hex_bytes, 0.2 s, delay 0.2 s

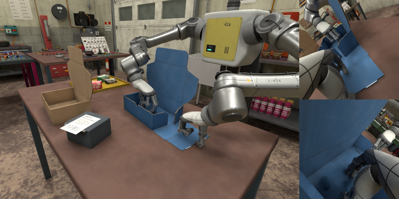R -5 365 779, 0 100 0, 76 0 -65, 41, tips 14 21 134, 25 78 135, 7 78 135, -11 44 71. L 156 377 536, -7 99 10, 57 12 -81, 31, tips 14 -17 121, 17 -81 124, 7 -47 81, -11 -44 71. Base. Camera 383, 0 38 93, 100 -1 0

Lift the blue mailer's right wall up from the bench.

7FA800804800800800C778068257F98007EB7F98007EE7FF8008007ED8047BC7449BD8037F9CB08077E2812800800800800800800800800800800800800
